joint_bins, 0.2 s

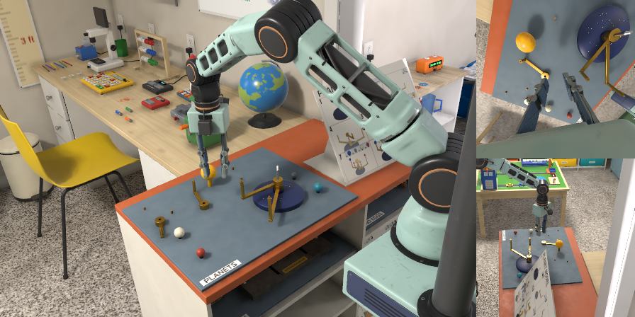R joints -27 47 -28 79 23 61 44, 606 98 132, -1 0 -100, -75 -66 1, 37. Torso joints 320. Camera -286 645 747, 71 -50 -49, -60 -79 -7

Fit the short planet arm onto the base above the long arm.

130 144 137 113 128 125 117 70 128
